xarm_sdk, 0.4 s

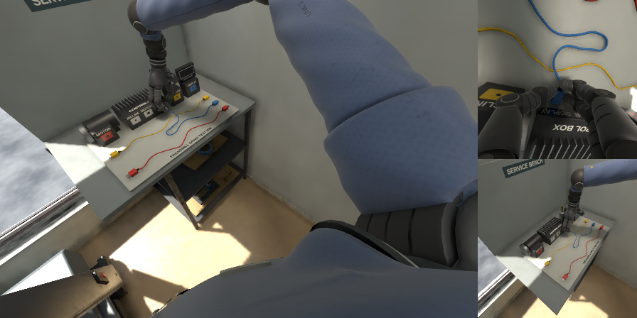R 927 10 64, -9 18 -98, -66 72 19, 7, tips 0 -13 173, 15 12 176, -15 20 178. Base. Camera 126 -33 597, 57 -23 -79, -38 -92 0
arm.set_servo_cartesian([927.1, 9.7, 63.9, 168.9, 3.2, -138.2])
arm.set_gripper_position(37)
arm.move_thumb(0.0, -13.0, 172.7)
arm.move_index(15.2, 12.5, 175.6)
arm.move_middle(-15.2, 19.8, 178.2)
base.move(0.0, 0.0, 0.0)

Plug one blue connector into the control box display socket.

arm.set_servo_cartesian([935.4, 13.4, 65.5, 168.6, 3.7, -137.2])
arm.set_gripper_position(3)
arm.move_thumb(0.0, 10.2, 159.4)
arm.move_index(15.2, -6.2, 166.7)
arm.move_middle(-15.2, -6.0, 166.8)
base.move(-0.1, 0.1, 0.0)
